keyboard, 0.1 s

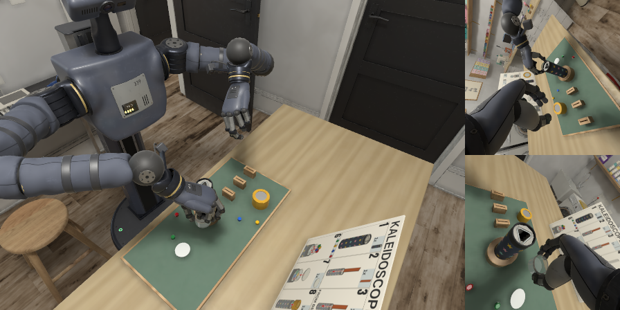R -72 608 385, 1 99 -11, 99 0 13, 36, tips 15 19 124, 24 71 125, 7 70 125, -10 40 61, -21 39 55. L 28 507 611, 33 93 -16, 44 0 90, 23, tips 15 -28 125, 23 -66 126, 7 -65 126, -10 -40 66, -21 -39 60. Camera 730, 1 70 71, 100 -1 0

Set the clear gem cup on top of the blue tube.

R> r23 w4 q1 x15
